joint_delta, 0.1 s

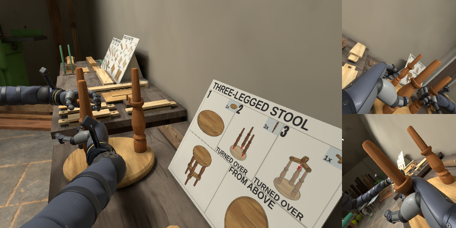R joints 20 41 -58 105 140 -37 -25, 331 24 151, -58 81 -11, 80 59 14, 15, tips 28 3 122, 20 36 72, 6 31 76, -8 23 76, -17 24 81. L joints -20 41 1 108 132 -45 -17, 399 194 166, -4 -99 -12, -99 6 -13, 64, tips 15 -7 125, 21 -86 125, 4 -87 125, -13 -86 121, -28 -89 109. Torso joints 697. Base. Camera 260 -635 437, 47 80 -37, 86 -51 -2

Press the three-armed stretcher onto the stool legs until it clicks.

R501506499506496512505501t497500500i500501496m500502495r499502496l505498495 L515482455521463541512499t500500500i500501500m500500500r501501501l500500500 B500500500
